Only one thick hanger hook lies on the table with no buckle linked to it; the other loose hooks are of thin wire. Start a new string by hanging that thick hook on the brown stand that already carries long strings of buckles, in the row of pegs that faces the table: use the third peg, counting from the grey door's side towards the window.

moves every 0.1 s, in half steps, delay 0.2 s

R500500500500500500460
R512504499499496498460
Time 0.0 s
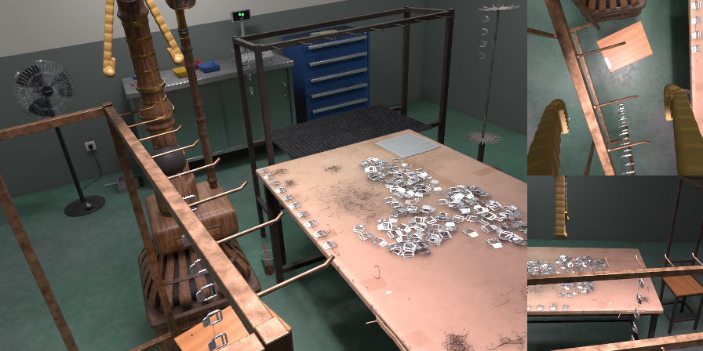C527 R421550506500600500594500535140

R528510498498490497460
R547518497497484495500
R564528494494478492500
R580538492490472490460
R589546494489468488460
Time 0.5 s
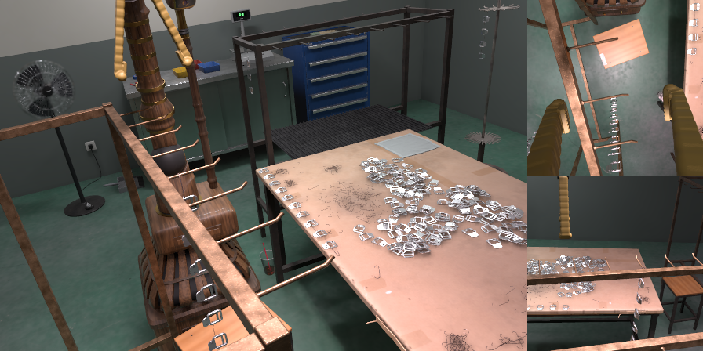C527 R429553506502600498590499544134

R594550495491466487460
R594554495491468487460
R593558496491468487460
R591562497491468487460
R588564499492468486460
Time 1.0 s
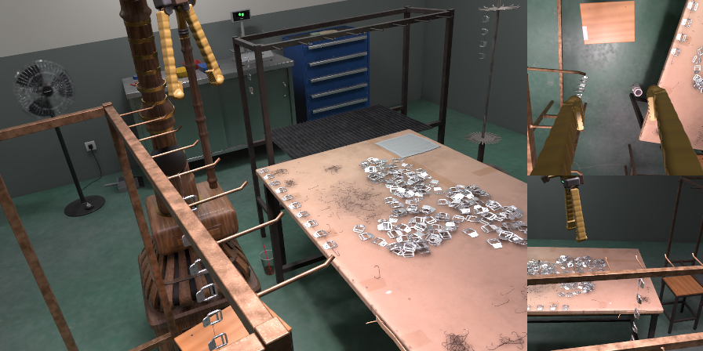C527 R456568504514599492571496571085

R585564499492470486460
R583568500491470487465
R583572500491470487500
R582572501491472487500
R579574501492472489500
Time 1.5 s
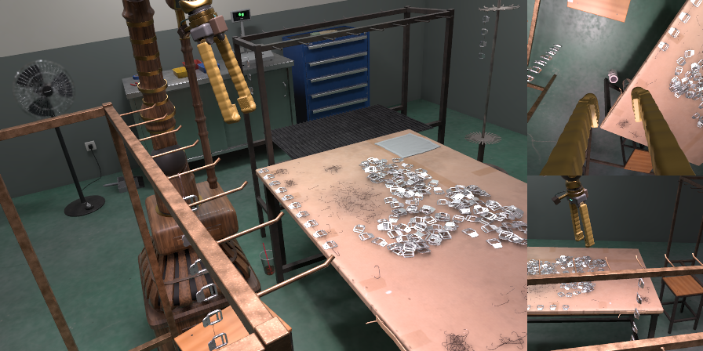C527 R479587504526596490547496588040

R576574503492472489500
R576578503492474489500
R573578503492474489500
R573580503495474489500
R571582504495476489500
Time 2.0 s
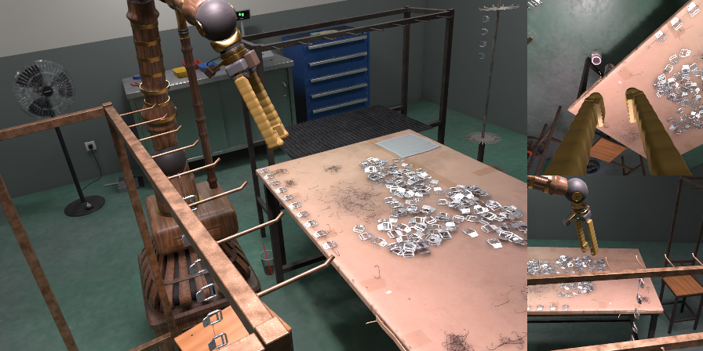C527 R499606504536593491525499597032

R569580505493476490500
R568582506493476490500
R568584506493476490500
R565586506493476490500
R565584506493476490500
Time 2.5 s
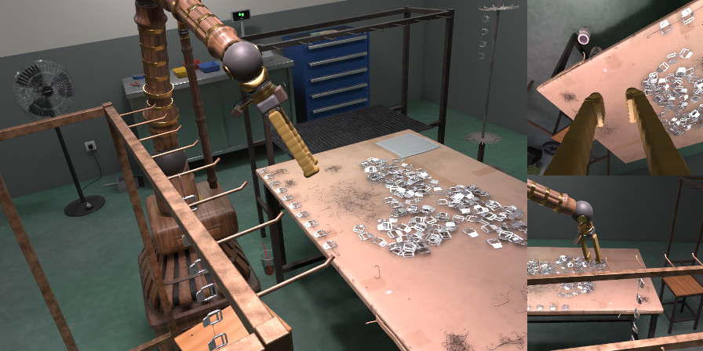C527 R518629506545589496502504600032

R563584507493478490500
R562586508494478492500
R561586506494478492500
R561588506493478490500
R560588509493480490500
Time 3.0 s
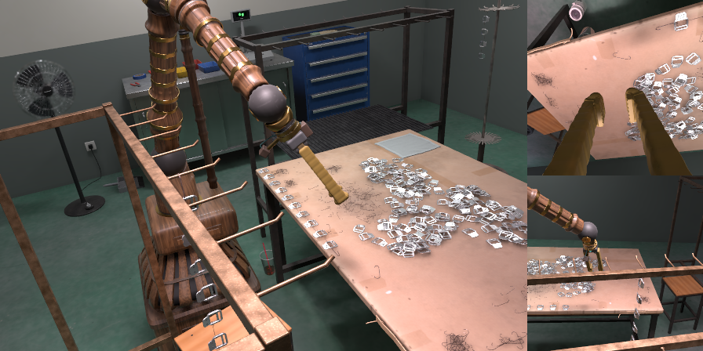C527 R536653507551586501480511597032

R557588508494480492500
R557590508494480492500
R557590508494480492500
R556590510494480492500
R555590508494480492500
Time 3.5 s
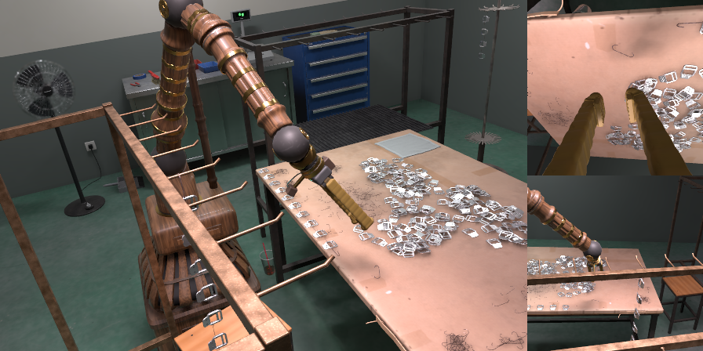C527 R552678510556582507462518591032

R553590509495482493500
R553588509495482493500
R547580508495484493500
R539570507495486493500
R530550504497490495500
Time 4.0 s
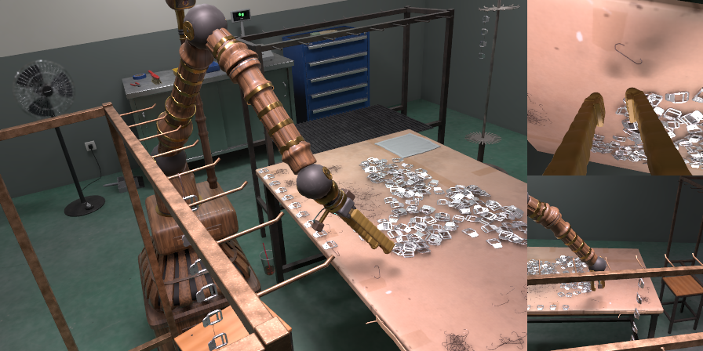C527 R567703512559580514447524581032

R520534503498494497500
R510518503
R504506502500498497500
hold
hold
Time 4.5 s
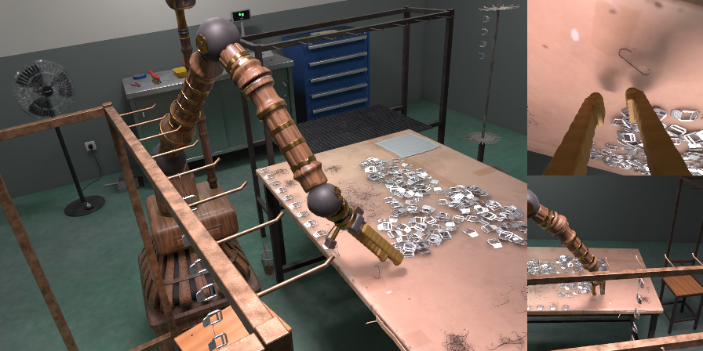C527 R573713513560578517442528577032

hold
hold
R494512499494494499500
R492524499488486496500
R493530497489486495500
R495530496493490497500
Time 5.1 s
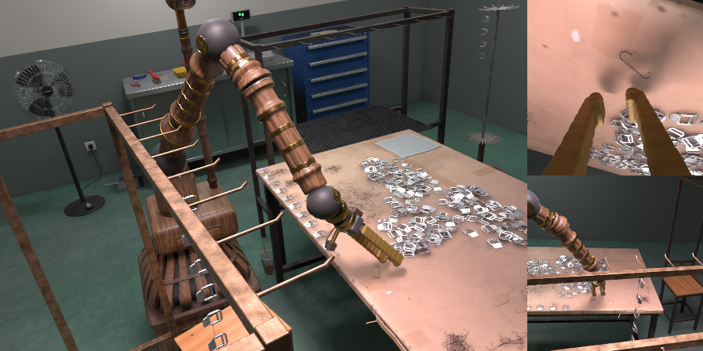C527 R572715513561578517440531574032

R489522495496498505500
R481514491499508513500
R474512487502514520500
R467512484503516525500
R467512484501518526500
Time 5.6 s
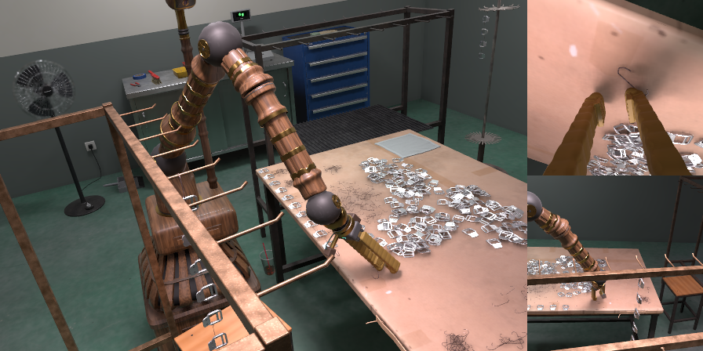C527 R569721512556581515437530572031

R467512484500520527500
R467512484500522527500
R467512484498522526500
R465512485497522527500
R464512484495522528500
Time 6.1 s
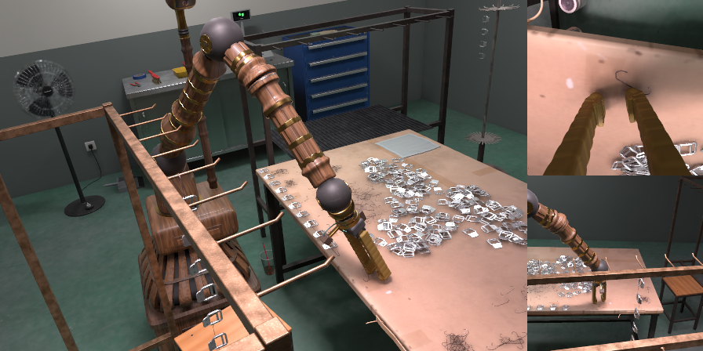C527 R561722507536593508446514583032

R464512484494522526500
R464510484495520523500
R468510486494518519500
R475508488494514516500
R484508492
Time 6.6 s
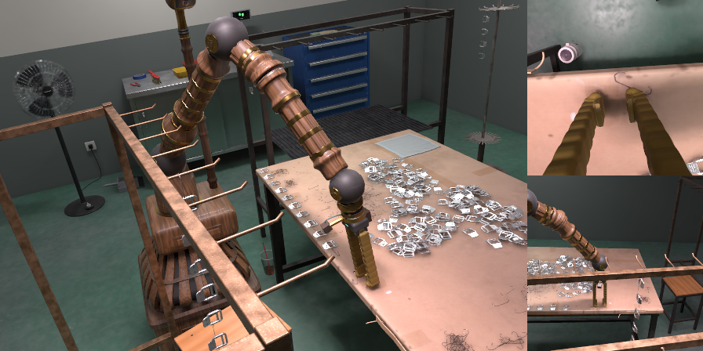C527 R551723503513599499463506593032

R493506497497502502500
hold
hold
hold
hold
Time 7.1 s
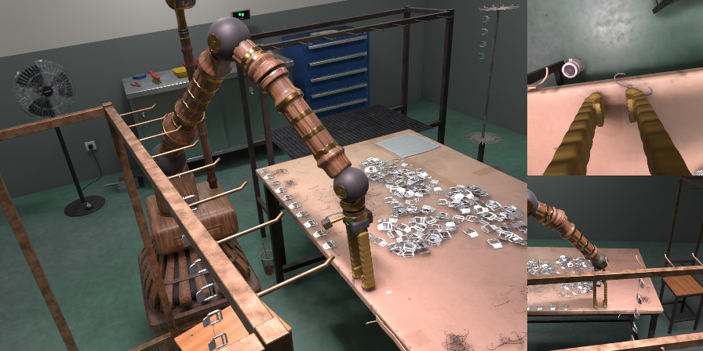C527 R549723502509600497466506594032

R497500500
R494496499
R484490499500498503500
R474486498502496506500
R466490497503496508500
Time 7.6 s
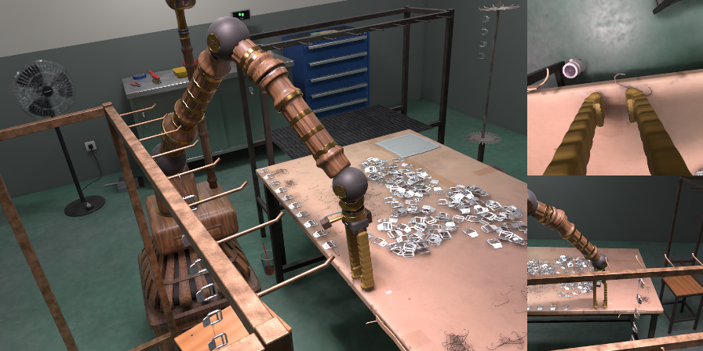C527 R548723501508600497465506594032

R459498494503494508500
R459504494503494508500
R462508495503496508500
R475514496
R489520498500498503500
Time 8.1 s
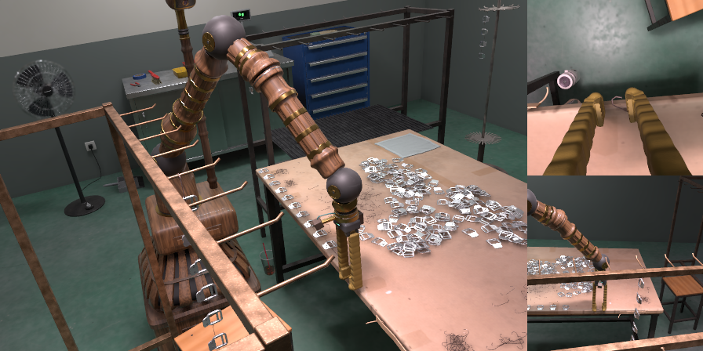C527 R538722500502600500461501592032

R497522500
R500520500
R500512500
hold
hold
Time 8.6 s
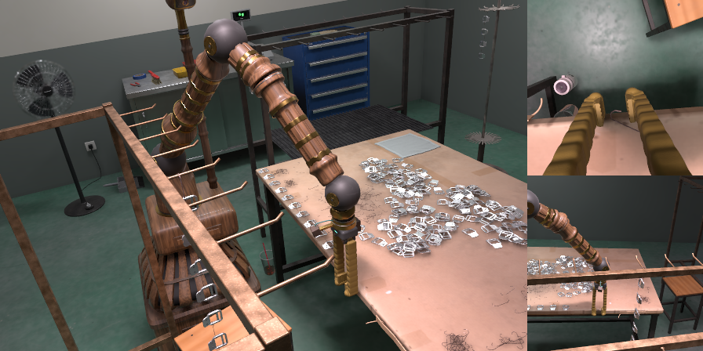C527 R536728500500600500460500591032

hold
hold
R500500500500500500477
hold
hold
R500498500
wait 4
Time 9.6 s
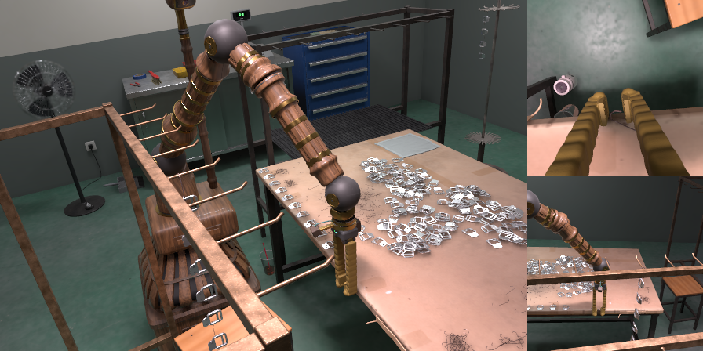C527 R536728500500600500460500591017

hold
R500500500500500500494
hold
hold
hold
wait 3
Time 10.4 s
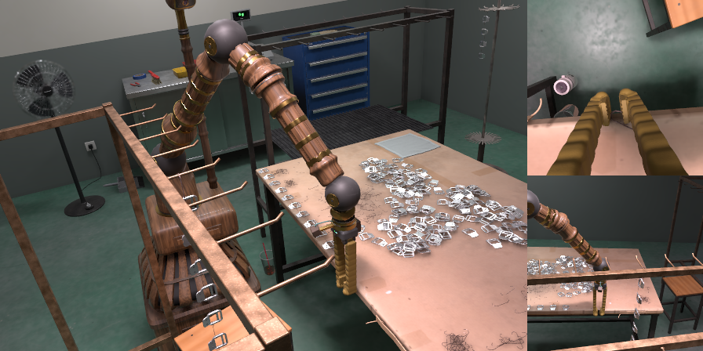C527 R536728500500600500460500591014

R500480500
R497458500
R494436499498500501504
R491422501
R487410502496502505500
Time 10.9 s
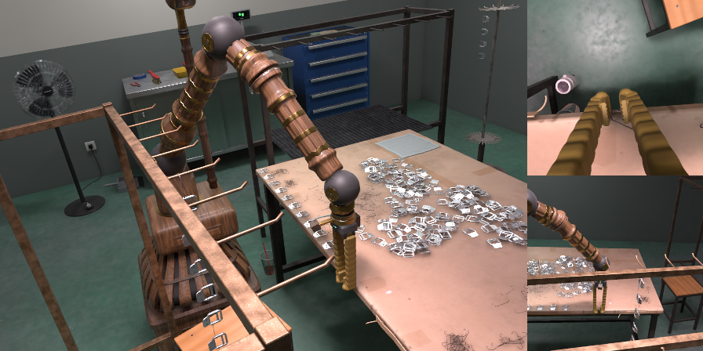C527 R535720500500600499460501591014

R479408505493504507500
R470406509490506510500
R464406511488508514500
R458406513484510516500
R453406516481510518500
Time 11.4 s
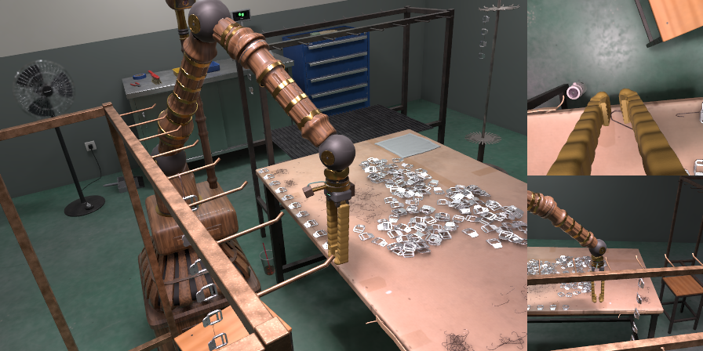C527 R530697501495600493463505593014

R448406517479510519500
R448406517479510519500
R450406516479510519500
R450406516479512519500
R449408519479512519500
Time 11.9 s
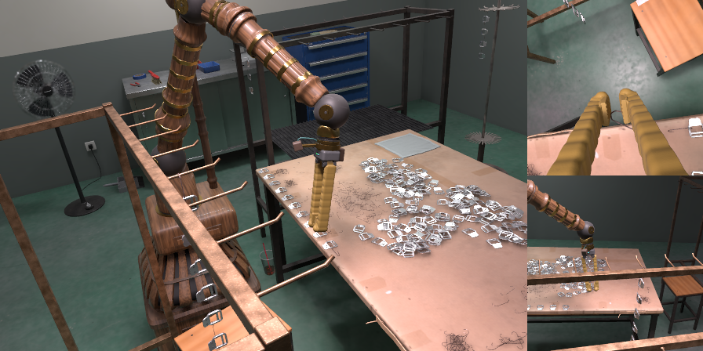C527 R516671505479595476470517594014

R448406517479510519500
R450406516481510518500
R450406516482512520500
R449406519481512521500
R449406519479512519500
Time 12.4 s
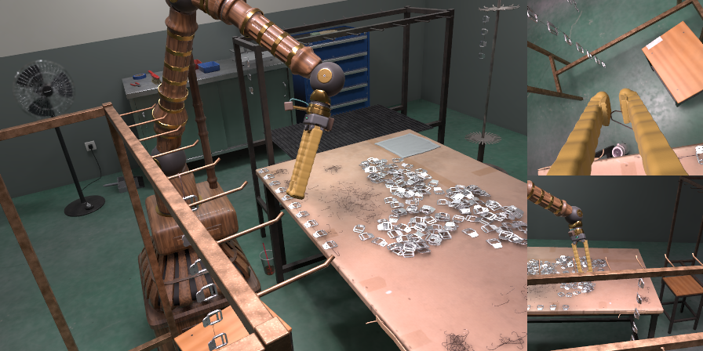C527 R502645510462584462475531592014

R448406517479512519500
R450406516479512519500
R449408514479512519500
R445412512479512519500
R443414509479510519500
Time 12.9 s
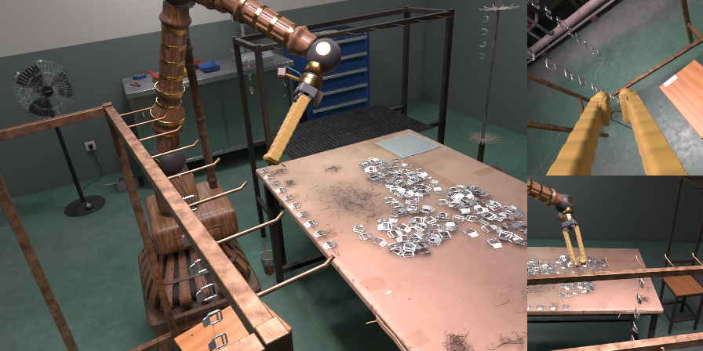C527 R488619515445568452479544587014

R441416507481510518500
R439420504481512518500
R436424499481510518500
R431432492483510517500
R429438489483510514500
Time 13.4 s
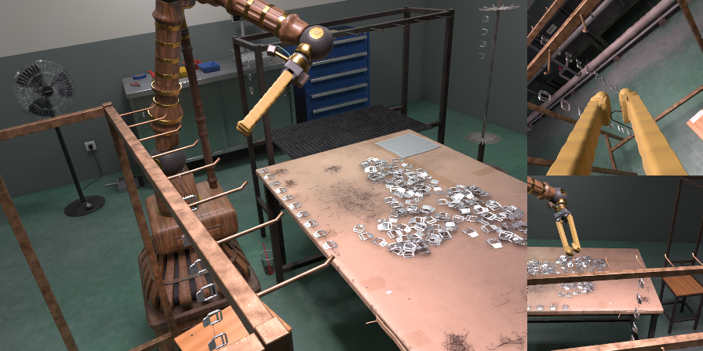C527 R472596516431550447479556580014

R430450484485508513500
R435464477488506511500
R449478480491504509500
R465488485495502506500
R481496491
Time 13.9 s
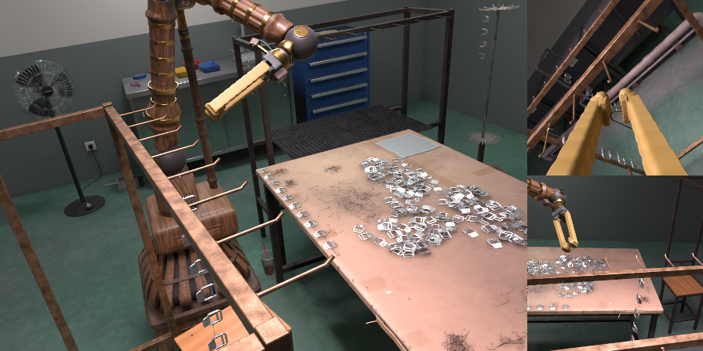C527 R453582512423535447478564574014

hold
hold
hold
R484500494
R468502486
R456504479499500498500
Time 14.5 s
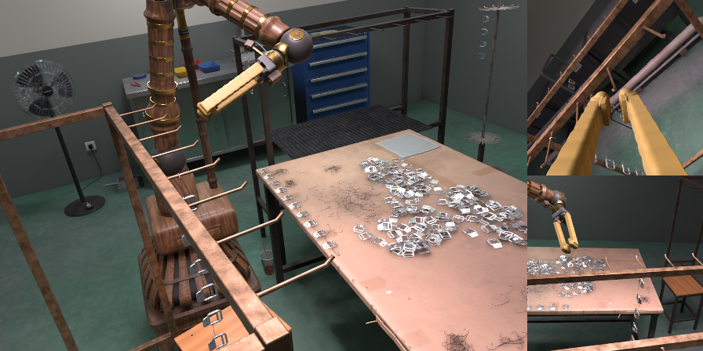C527 R450581511422532447477564573014

R449504477
R451504479
R456504479
R466504483
R474504487
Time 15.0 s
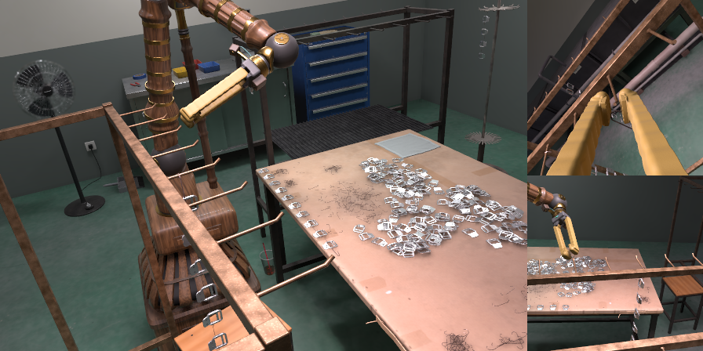C527 R438583505422533447478565573014

R479508491
R479512491
R475510486
R471506484
R468502483
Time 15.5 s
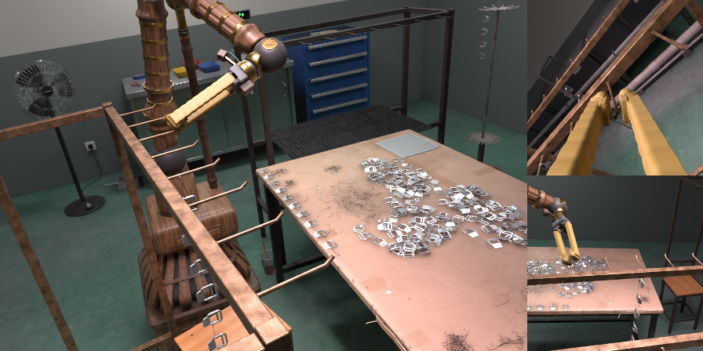C527 R431585501422532447477565573014

R466500483
R469502487
R476506490
R487504495
hold
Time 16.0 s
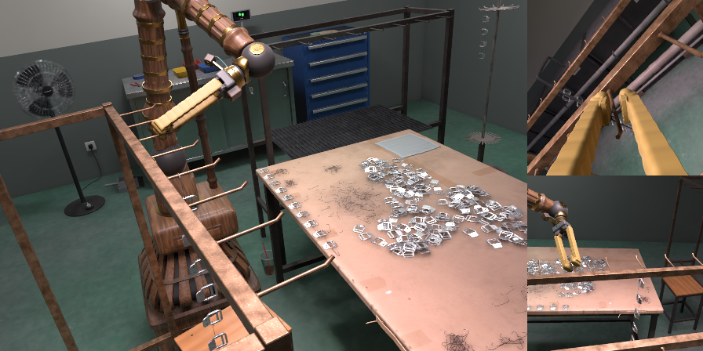C527 R422586497422533447478565573014

hold
R498500501500500500526
hold
hold
hold
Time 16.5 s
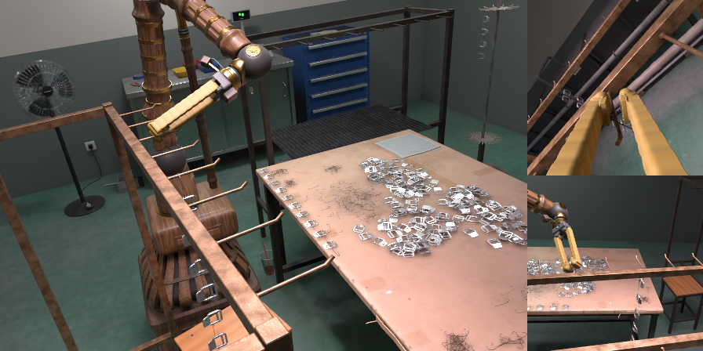C527 R421586496422532446477565572014

hold
hold
hold
hold
hold
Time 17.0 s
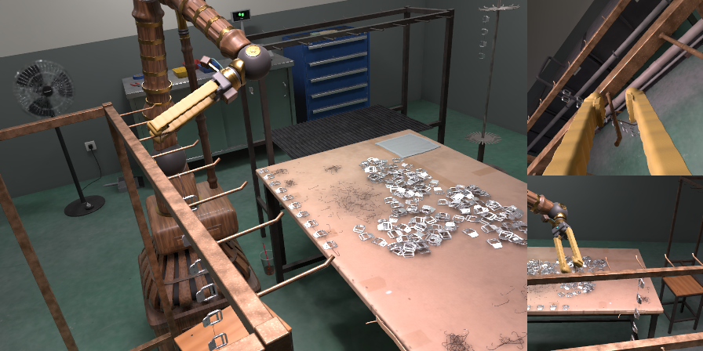C527 R420586496422533446477565572037

hold
R509496506
R522490514
R533486523
R541482527
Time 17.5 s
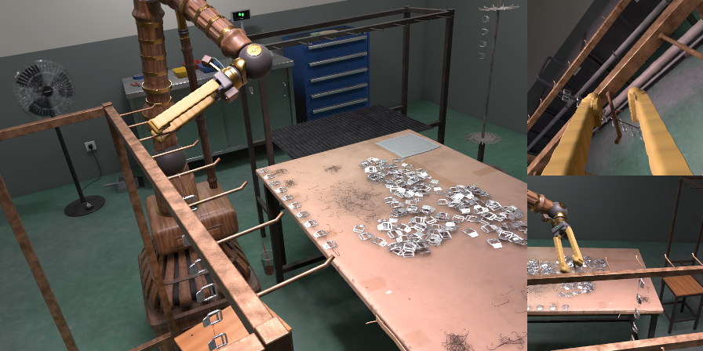C527 R422586497422532446477565572040

R549478534
R555476537
R563474544
R571470548
R571470548
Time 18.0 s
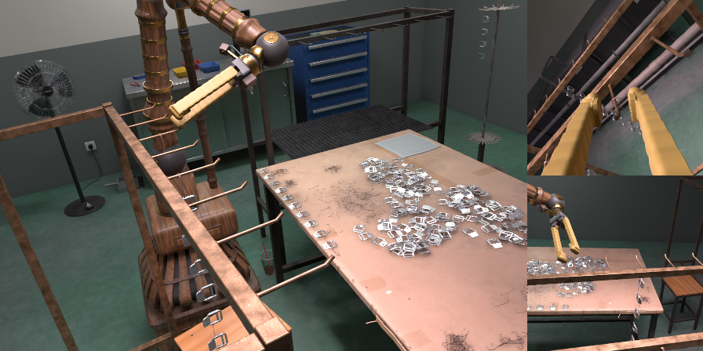C527 R437579508422533446477565572040

R564474543
R550480533501502502500
R536484523
R522490514
R509496506
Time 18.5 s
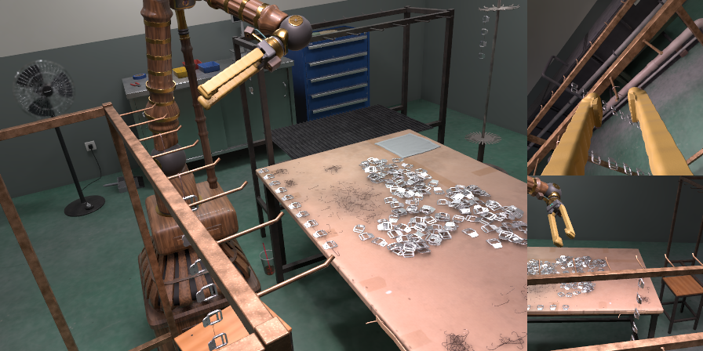C527 R452573518422532447477565573040

hold
hold
hold
hold
hold
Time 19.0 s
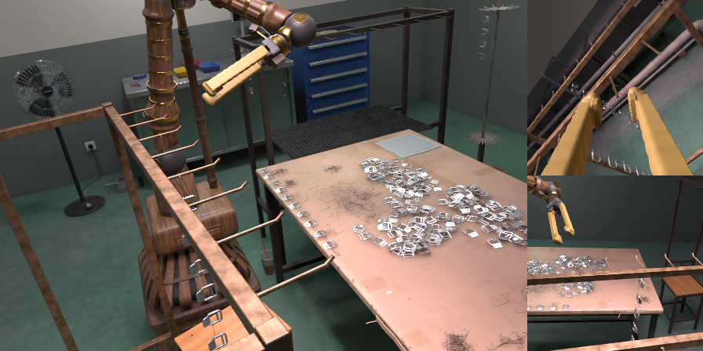C527 R454573519422532447477565573040

hold
hold
hold
hold
hold
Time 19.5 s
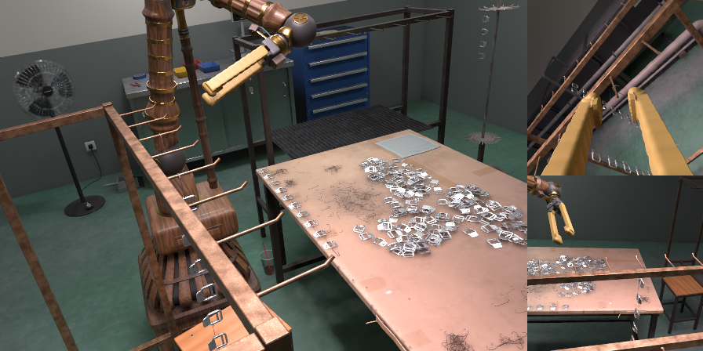C527 R454573519422532447477565573040

done
